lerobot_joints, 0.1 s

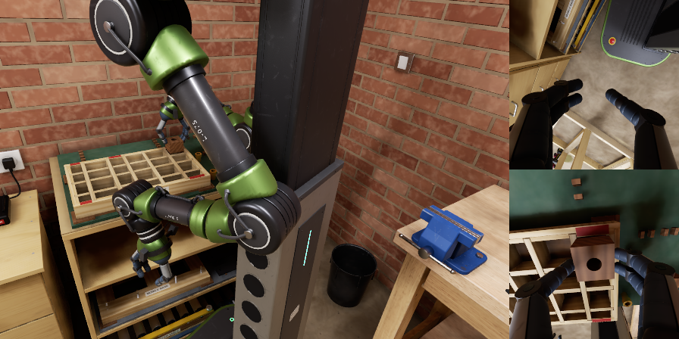R joints 3 10 105 38 -99 118, 531 -182 965, 0 -1 -100, -34 -94 1, 51, tips 0 -34 145, 12 34 146, -12 34 147. L joints 9 -48 128 0 -108 0, 134 229 835, 20 3 -98, -97 -15 -21, 32, tips 0 25 145, 12 -24 146, -12 -24 146. Torso joints 703. Base. Camera -417 563 1513, 51 -70 -49, -78 -62 7
{"right_j1.pos": 3.3, "right_j2.pos": 9.8, "right_j3.pos": 104.9, "right_j4.pos": 37.9, "right_j5.pos": -99.0, "right_j6.pos": 118.2, "right_grip.pos": 40, "right_thumb_x.pos": 0.0, "right_thumb_y.pos": -34.1, "right_thumb_z.pos": 145.1, "right_index_x.pos": 11.5, "right_index_y.pos": 33.8, "right_index_z.pos": 146.3, "right_middle_x.pos": -11.5, "right_middle_y.pos": 33.9, "right_middle_z.pos": 146.7, "left_j1.pos": 8.5, "left_j2.pos": -47.9, "left_j3.pos": 127.8, "left_j4.pos": 0.0, "left_j5.pos": -108.0, "left_j6.pos": 0.0, "left_grip.pos": 26, "left_thumb_x.pos": 0.0, "left_thumb_y.pos": 25.2, "left_thumb_z.pos": 145.4, "left_index_x.pos": 11.5, "left_index_y.pos": -24.2, "left_index_z.pos": 146.1, "left_middle_x.pos": -11.5, "left_middle_y.pos": -24.2, "left_middle_z.pos": 146.1, "t1.pos": 702.5, "forward.pos": 0.0, "left.pos": 0.0, "turn_left.pos": 0.0}

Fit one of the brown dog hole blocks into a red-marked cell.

{"right_j1.pos": 3.6, "right_j2.pos": 9.6, "right_j3.pos": 104.1, "right_j4.pos": 38.2, "right_j5.pos": -98.2, "right_j6.pos": 117.9, "right_grip.pos": 29, "right_thumb_x.pos": 0.0, "right_thumb_y.pos": -18.2, "right_thumb_z.pos": 141.6, "right_index_x.pos": 11.5, "right_index_y.pos": 20.4, "right_index_z.pos": 143.9, "right_middle_x.pos": -11.5, "right_middle_y.pos": 20.0, "right_middle_z.pos": 143.8, "left_j1.pos": 8.6, "left_j2.pos": -47.9, "left_j3.pos": 127.8, "left_j4.pos": 0.0, "left_j5.pos": -107.9, "left_j6.pos": 0.0, "left_grip.pos": 26, "left_thumb_x.pos": 0.0, "left_thumb_y.pos": 25.2, "left_thumb_z.pos": 145.3, "left_index_x.pos": 11.5, "left_index_y.pos": -24.5, "left_index_z.pos": 146.2, "left_middle_x.pos": -11.5, "left_middle_y.pos": -24.5, "left_middle_z.pos": 146.2, "t1.pos": 702.6, "forward.pos": 0.0, "left.pos": 0.0, "turn_left.pos": 0.0}
